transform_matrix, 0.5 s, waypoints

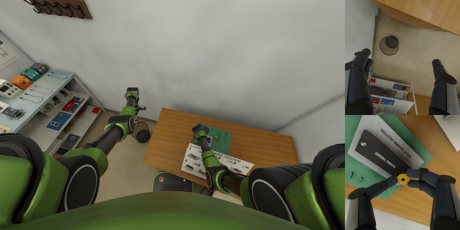R 485 -232 56, 2 3 -100, -48 88 2, 16, tips 0 -17 130, 12 16 131, -12 16 130. L 595 305 191, 0 0 -100, -100 0 0, 126, tips 0 75 145, 12 -74 147, -12 -74 147. Base. Camera 103 3 1049, 52 2 -86, 3 -100 0
right matrix: -0.876 -0.481 0.020 0.485 -0.480 0.876 0.030 -0.232 -0.032 0.017 -0.999 0.056; gripper: 0.016; thumb: 0.000 -0.017 0.130; index: 0.012 0.016 0.131; middle: -0.012 0.016 0.130
left matrix: 0.000 -1.000 -0.003 0.595 -1.000 0.000 -0.001 0.305 0.001 0.003 -1.000 0.191; gripper: 0.126; thumb: 0.000 0.075 0.145; index: 0.012 -0.074 0.147; middle: -0.012 -0.074 0.147
base: 0.000 0.000 0.000

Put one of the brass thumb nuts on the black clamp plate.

right matrix: -0.872 -0.490 0.018 0.487 -0.489 0.872 0.030 -0.232 -0.030 0.018 -0.999 0.054; gripper: 0.001; thumb: 0.000 -0.012 0.127; index: 0.012 0.011 0.129; middle: -0.012 0.010 0.126
left matrix: 0.000 -1.000 -0.002 0.595 -1.000 0.000 0.000 0.305 0.000 0.002 -1.000 0.192
base: 0.000 0.000 0.001
